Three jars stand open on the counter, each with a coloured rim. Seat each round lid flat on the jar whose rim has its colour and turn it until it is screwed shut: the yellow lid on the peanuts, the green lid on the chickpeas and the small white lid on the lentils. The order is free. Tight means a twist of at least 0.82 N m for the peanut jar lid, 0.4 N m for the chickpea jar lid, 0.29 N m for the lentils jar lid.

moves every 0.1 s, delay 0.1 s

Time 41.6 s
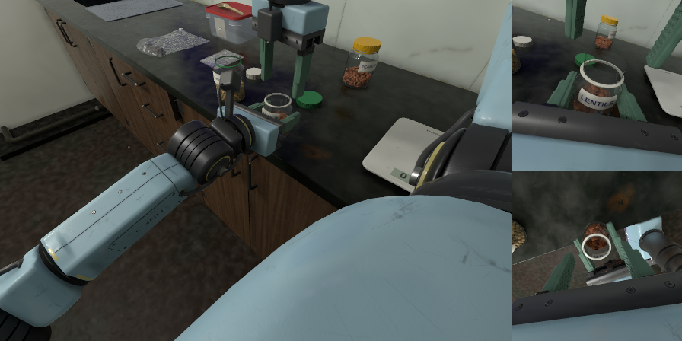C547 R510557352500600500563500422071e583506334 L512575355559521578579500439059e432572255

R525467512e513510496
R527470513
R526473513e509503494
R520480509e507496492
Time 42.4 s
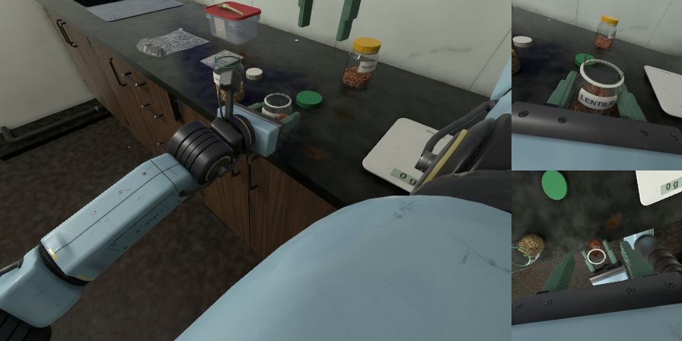C547 R526538359500600500563500422071e590508329 L512575355559521578579500439059e432572255

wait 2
R500500501
R502500504500500501500
R504501508500500503500
R505503512500499505500e506509499
R507504515500499506500e507509498
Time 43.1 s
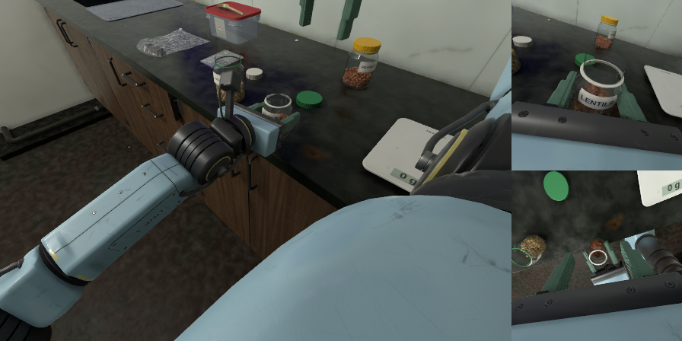C547 R526538361498600500563501422071e591509329 L512575355559521578579500439059e432572255

R509505519501499507500e508512498
R510507523501499508500e508518500
R510510526501499509500e507521501
R510513528501498510500e505524503
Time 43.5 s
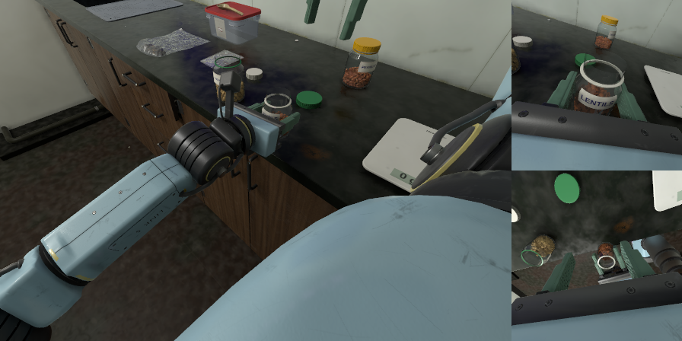C547 R530541369487599500563509423071e594515329 L512575355559521578579500439059e432572255

R510516529502496510500e503525504
R508520531502495510500e501527505
R505523532503494509500e498527507
R500525533504493508500e493527509
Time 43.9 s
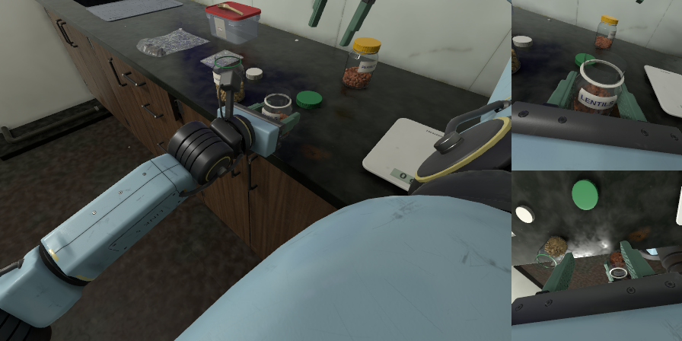C547 R535548382472596501565520426071e595526330 L512575355559521578579500439059e432572255

R495528533504492507500e489527512
R491529532505491506500e485525514
R486528531506489505500e482521514
R480526530508488503500e477517516
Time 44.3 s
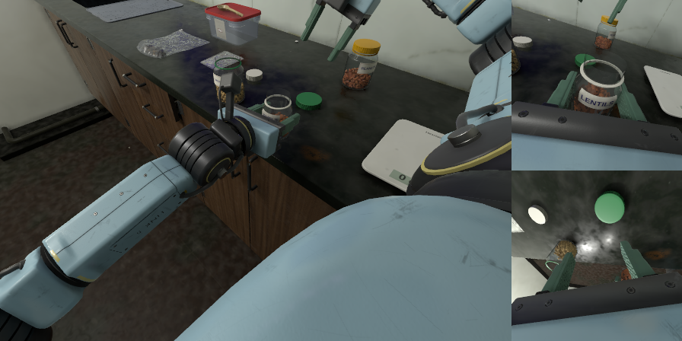C547 R534561396461592502570531436071e590538335 L512576355559521578579500439059e432573255

R475523529509487501500e474512516
R472519527509486500500e472507515
R471514526510485498500e468504516
R471509525512485496500e469498515
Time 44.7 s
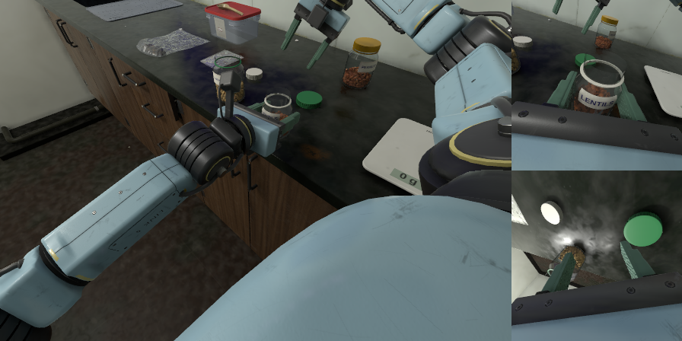C547 R524571408458591505580540455071e579543342 L512575355559521578579500439059e432572255

R470504523513485495500e470494513
R472500520513484492500e468490513
R473498517513483489500e467488512
R474494516513484487500e468486509
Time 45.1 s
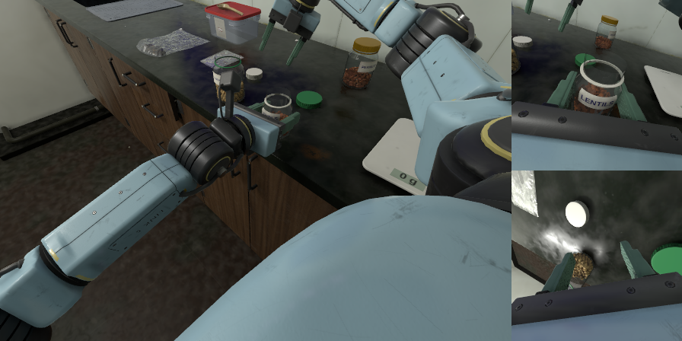C547 R512573418464593511591538483071e564541348 L512575355559521578579500439059e432572255

R478490514513485486500e471485507
R482485513512486487500e473484504
R486483511511488488500e478482503
R490483510509490489500
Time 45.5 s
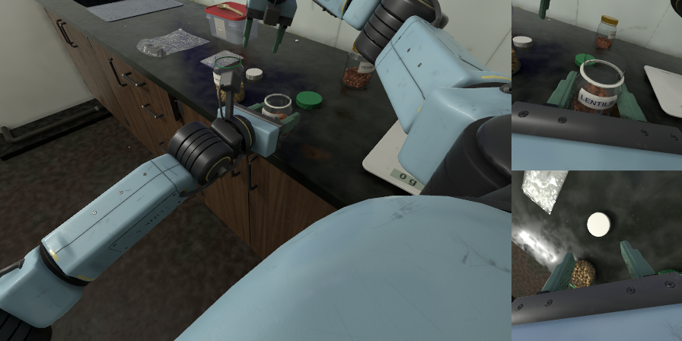C547 R502570425479595522598519511071e551535351 L512576355559521578579500439059e432573255

R493484509508493491500
R495486507507495493500
R497490504505496494500
R498494502
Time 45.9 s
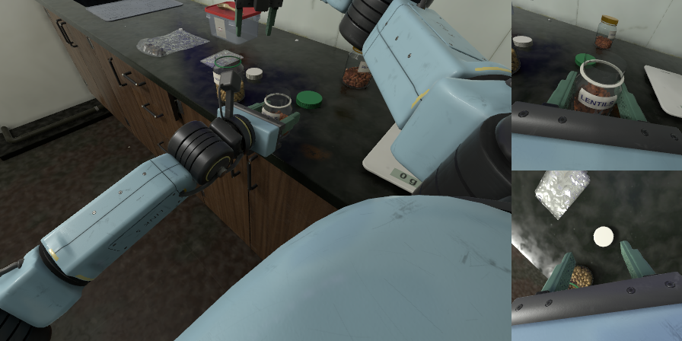C547 R498562429489594531597503524071e545529352 L512575355559521578579500439059e432572255

R499498501501499499500
hold
hold
hold
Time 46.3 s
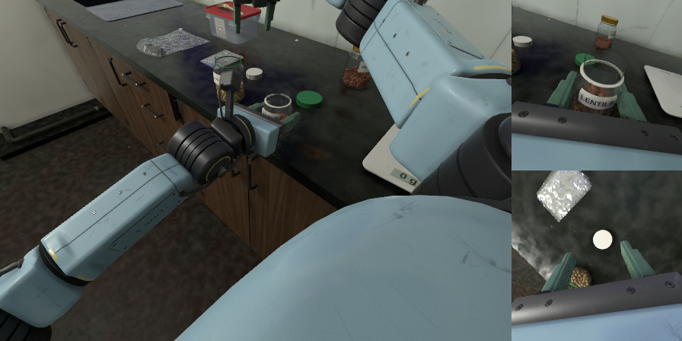C547 R498561429491594533596500526071e543528352 L512575355559521578579500439059e432572255

R500506501
R501513502
R502523503
R501531505
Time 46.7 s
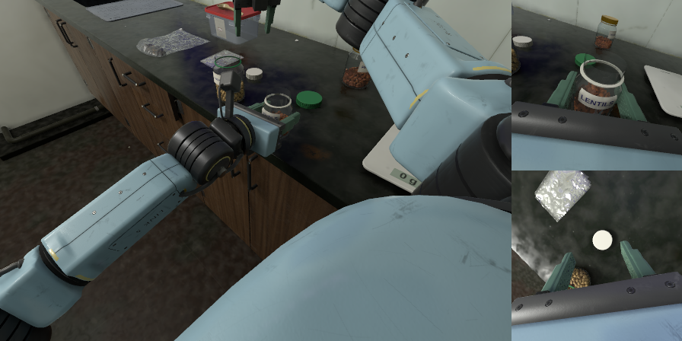C547 R498564430491594533596500526071e544530352 L512575355559521578579500439059e432572255

R502538506
R502540506
R501538504
R500534503
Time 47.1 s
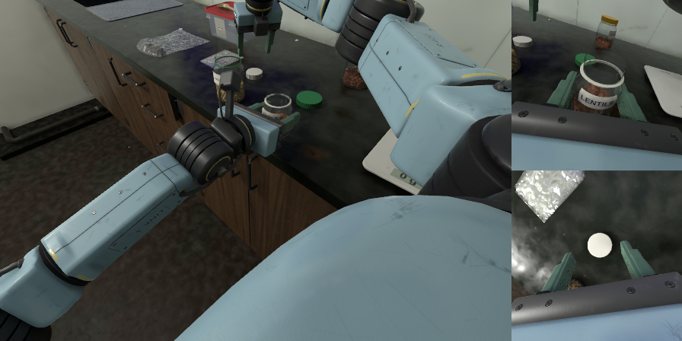C547 R499579432491594533597500526071e544536352 L512575355559521578579500439059e432572255

R500528502
R500522502
R499514501
R499508500499500500500
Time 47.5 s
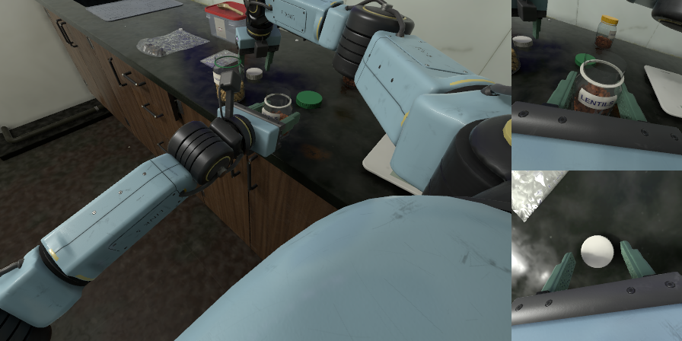C547 R499591433491594533597499526071e544541352 L512575355559521578579500439059e432572255

R500503500
hold
hold
R500499500500500500460
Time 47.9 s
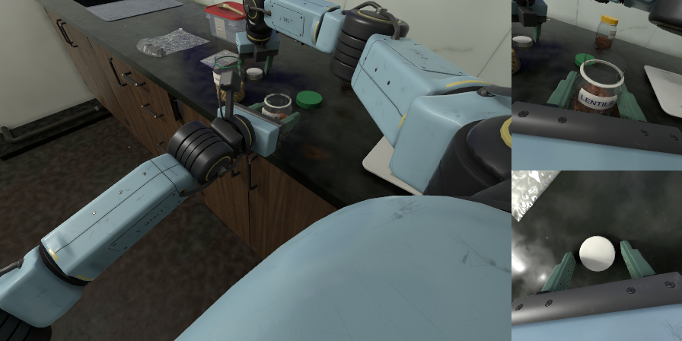C547 R499593433491594533597500526071e543542352 L512575355559521578579500439059e432572255

R500499500500500500460
R500500500500500500460
R500500500500500500460
R500500500500500500490
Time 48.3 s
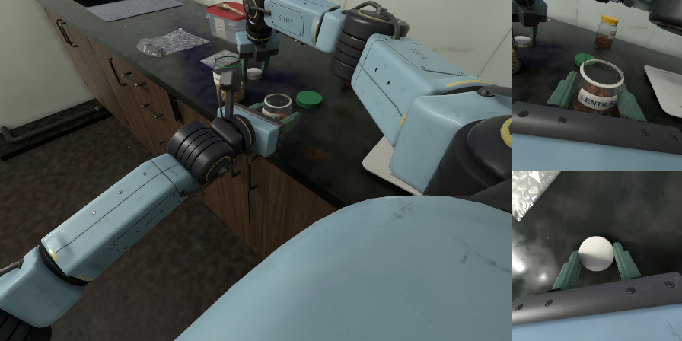C547 R499593433491594533597500526049e543542352 L512575355559521578579500439059e432572255

R500500500500500500490
R500499500500500500490
R500495499
R500489498
R502479494
R503470488501499500500
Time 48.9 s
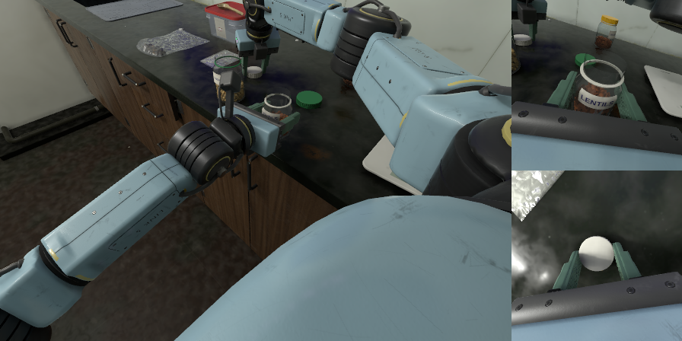C547 R499591433491594533597500526049e543541352 L512575355559521578579500439059e432572255

R503461479e527484499
R504455472500499500500e527481497
R505452467499498500500
R505453465499498500500
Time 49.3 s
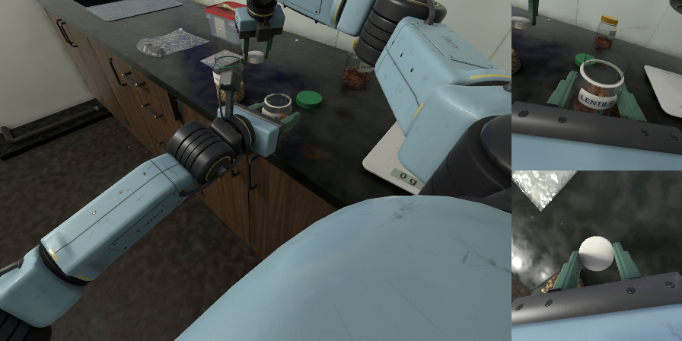C547 R500575425491594534596500527049e554535351 L512575355559521578579500439059e432572255

R505458462499498500500
R506465458499498500500
R506475453500498500500
R507485448500498500500
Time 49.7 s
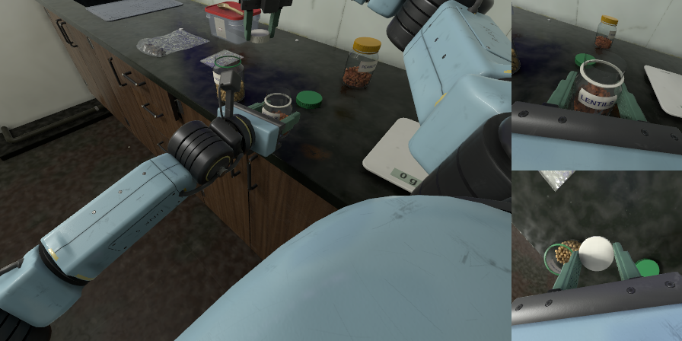C547 R502557408489594533595500530049e564530348 L512575355559521578579500439059e432572255

R507493444499498500500
R507499441499498500500
R507501440499498500500
R508502440499498499500
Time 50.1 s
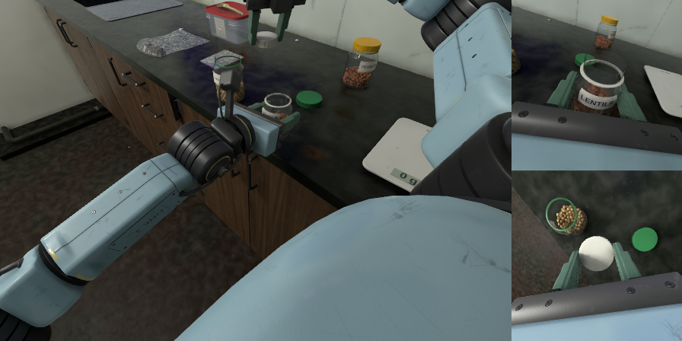C547 R505552385488593534594500533049e576530344 L512575355559521578579500439059e432572255

R508503442498498499500
R507504447498498500500
R505506458499498500500
R503508471
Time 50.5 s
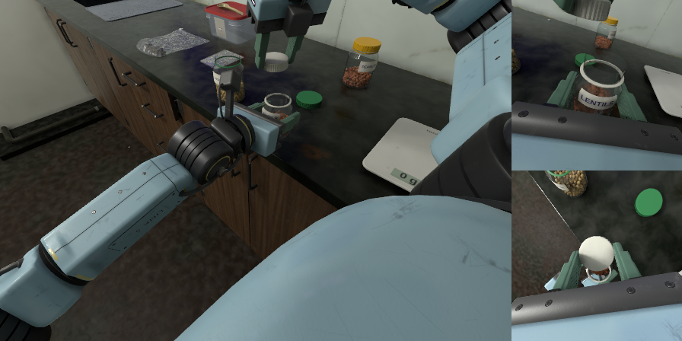C547 R508553360488594533593500536049e583531340 L512575355559521578579500439059e432572255

R501508484
R500507493
hold
hold
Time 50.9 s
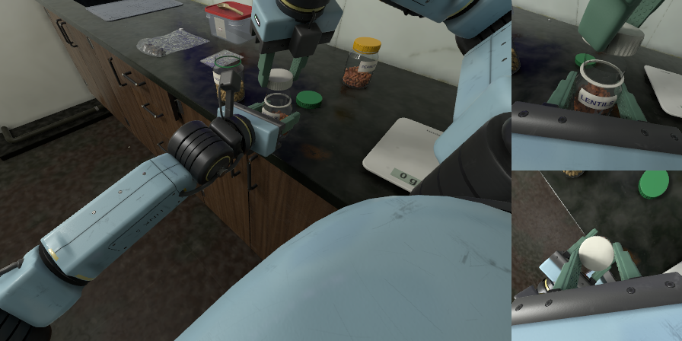C547 R509556352488594532593500537049e585531339 L512575355559521578579500439059e432572255

hold
R501506500
R502510500
R501509500
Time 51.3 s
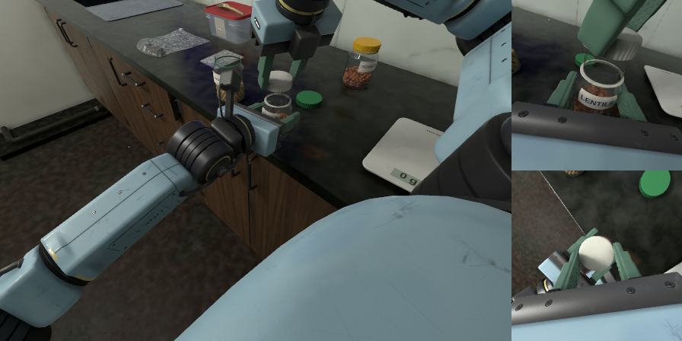C547 R509557352488594532593500537049e585531339 L512575355559521578579500439059e432572255

R500506500
R499504500
R499503501
R501502500
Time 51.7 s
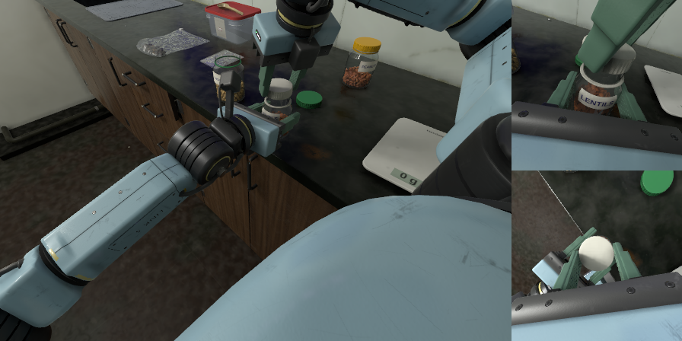C547 R509560352488594532593500537049e586532338 L512575355559521578579500439059e432572255

R502502500 L501498499
R501502499
R499503499
hold
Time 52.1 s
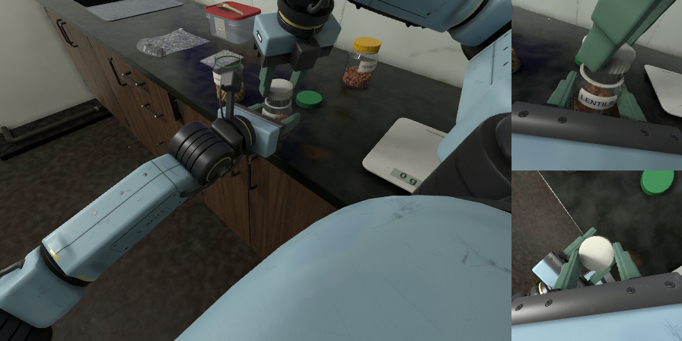C547 R509561352487594532593500537049e587532338 L512576355559521578580500439059e432573255

R500503500
hold
hold
hold
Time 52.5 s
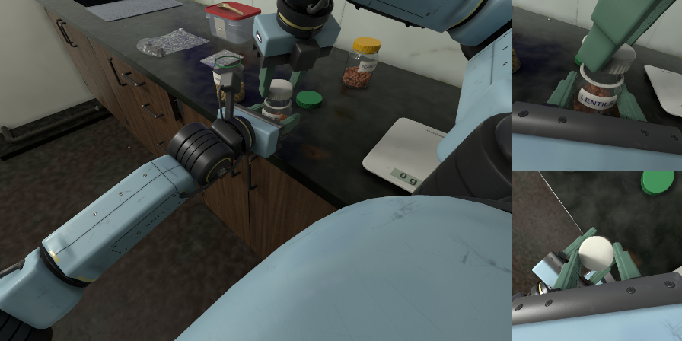C547 R509561352487594532593500537049e587532338 L512576355559521578579500439059e432573255

R499502500
R499501501
R500501501
hold
R501502500
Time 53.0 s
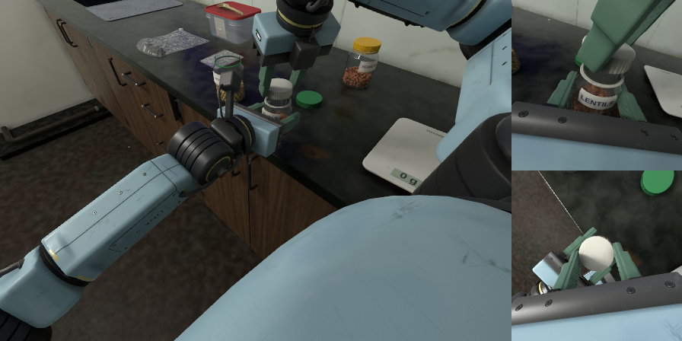C547 R509560352488594532593500537049e586532338 L512575355559521578579500439059e432573255

R501502500
R501502499
R500502498
R498502499 L499499500500500500500
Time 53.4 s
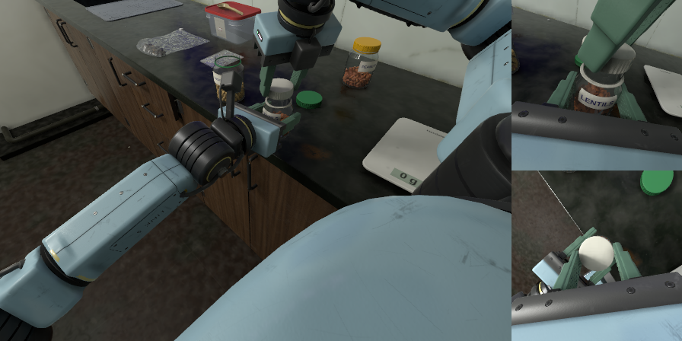C547 R509560352487594532593500537049e587532338 L512575355559521578579500439059e432573255

R497502499
R498502501
R499502502
R500500502
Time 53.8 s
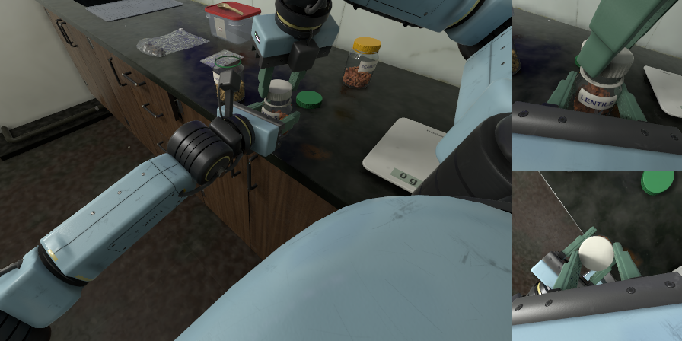C547 R509561352488594532593499537049e586532338 L512575355559520578579500439059e432572255

R501500502
R502500501
R503500500
R501499499
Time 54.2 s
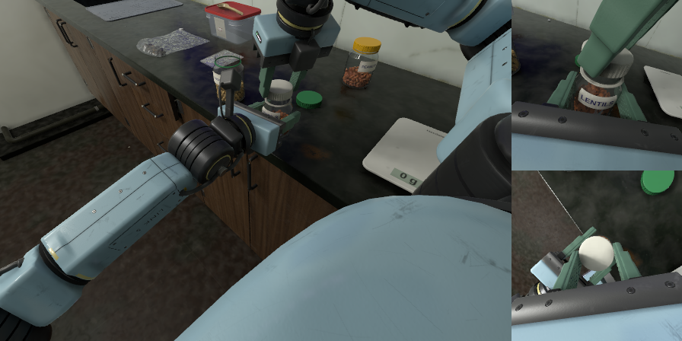C547 R509561352488594532593500537049e587532338 L512575355559521578579500439059e432572255

R500499498
R498500498
R497500499
R497500501
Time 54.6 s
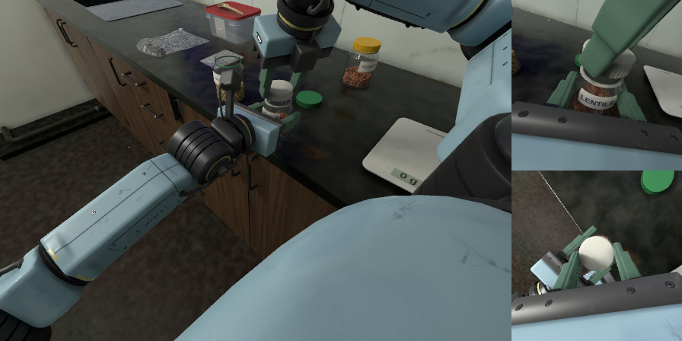C547 R509561351488594532593500537049e587532338 L512575355560521578579500439059e432572255

R498500502
R500500503
hold
R501499501
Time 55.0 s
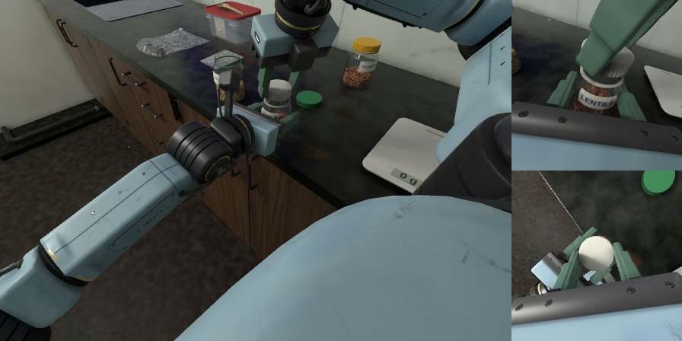C547 R509561352488594531593500537049e586532338 L512575355559521578580500439059e432572255

R501500500
R501501499
R501502500
R500502500
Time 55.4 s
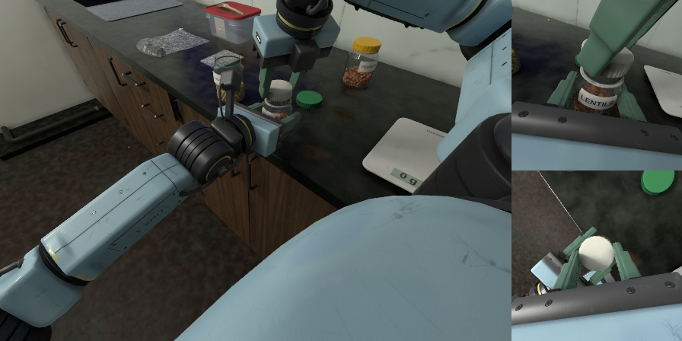C547 R509561352488594532593500537049e586532338 L512575355559521578579500439059e432572255

hold
hold
hold
R500502501
R499503501
